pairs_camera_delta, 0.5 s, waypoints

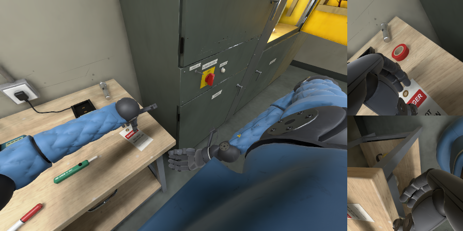R -6 168 547, -100 -7 6, 0 68 73, 32, tips 17 23 123, 26 71 125, 6 71 125, -15 71 121. L -188 47 598, 0 69 73, 61 58 -54, 33, tips 17 -22 124, 26 -72 125, 6 -72 125, -15 -73 121. Camera 515, 0 -69 -72

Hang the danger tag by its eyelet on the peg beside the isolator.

R: position x=-2 y=+3 z=-1 rotation rx=-0.6 ry=-0.3 rz=-0.4 grip=+1 thumb thumb_x=+0 thumb_y=+0 thumb_z=+0 index index_x=+0 index_y=+0 index_z=+0 middle middle_x=+0 middle_y=-1 middle_z=+0 ring ring_x=+0 ring_y=+1 ring_z=+0 | L: position x=+0 y=+2 z=+2 rotation rx=+0.0 ry=+0.0 rz=+0.0 grip=-1 thumb thumb_x=+0 thumb_y=+0 thumb_z=+0 index index_x=+0 index_y=+1 index_z=+0 middle middle_x=+0 middle_y=+0 middle_z=+0 ring ring_x=+0 ring_y=+0 ring_z=+0
